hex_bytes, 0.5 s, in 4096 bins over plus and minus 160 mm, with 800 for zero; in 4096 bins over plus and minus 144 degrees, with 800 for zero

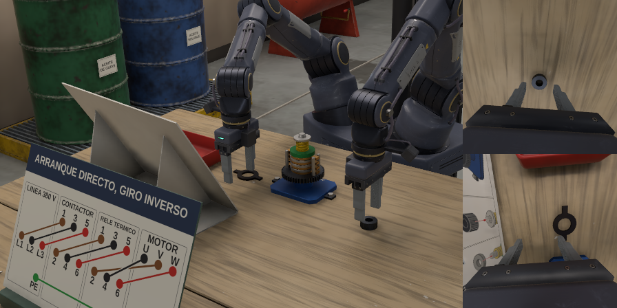R -24 716 1499, 0 100 1, 64 0 77, 72. L 243 716 1286, 0 100 0, -64 0 -77, 56. Base. Camera 759, -2 41 91, 100 6 0

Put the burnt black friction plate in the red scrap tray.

83587D8BB8007FA8075E981E7E78C48008008008C7800800800
